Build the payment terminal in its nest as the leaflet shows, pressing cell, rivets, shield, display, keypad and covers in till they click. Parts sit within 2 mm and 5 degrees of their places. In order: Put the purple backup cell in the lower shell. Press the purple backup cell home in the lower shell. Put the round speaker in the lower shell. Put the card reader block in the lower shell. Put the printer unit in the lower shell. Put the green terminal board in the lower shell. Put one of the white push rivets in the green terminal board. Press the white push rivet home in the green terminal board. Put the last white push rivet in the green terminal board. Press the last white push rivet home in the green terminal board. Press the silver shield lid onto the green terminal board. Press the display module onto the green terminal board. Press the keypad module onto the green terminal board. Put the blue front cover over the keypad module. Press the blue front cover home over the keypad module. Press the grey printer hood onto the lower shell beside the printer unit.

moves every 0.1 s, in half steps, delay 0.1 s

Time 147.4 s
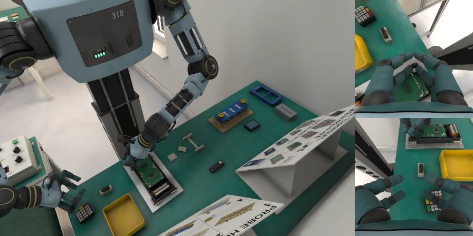C547 R410670328562564546560500420034t519475610i519525610m481525609r481475609e338602360 L444672356441580493487500599003t519509631i519490631m481489631r481512631e517619425

Lt500503500m500496500r500503500
hold
Li500499500
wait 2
L501496503
L501492503
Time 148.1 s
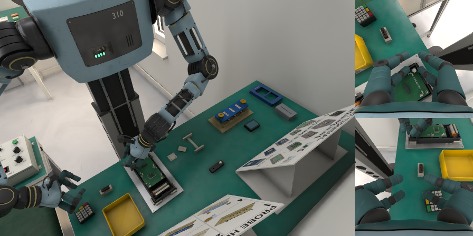C547 R410670328562564546560500420034t519475610i519525610m481525609r481475609e338602360 L444672356441580493487500599016t519516631i519484631m481484631r481516631e517619425

L501486503
L501484503
L503484504
L503490504500502500500
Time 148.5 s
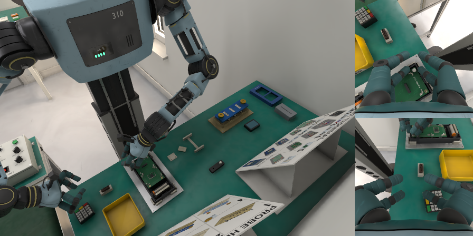C547 R410670328562564546560500420034t519475610i519525610m481525609r481475609e338602360 L444670356441580493487500599016t519516631i519484631m481484631r481516631e517619425

hold
hold
Lt500495500i500506500m500505500r500495500
hold
